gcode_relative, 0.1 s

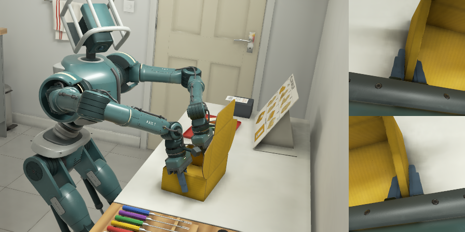R 530 -198 833, 36 -1 -93, -4 -100 0, 9. L 540 42 832, 35 -1 -94, -4 -100 0, 9. Base. Camera 930 -1521 1609, -31 88 -35, 93 36 9

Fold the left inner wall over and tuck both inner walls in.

T1 G91 G1 X0.2 Y0.0 Z-5.0 A0.0 B0.0 C0.0 S7.2
T2 G91 G1 X0.8 Y0.0 Z-4.6 A0.0 B0.0 C0.0 S7.2
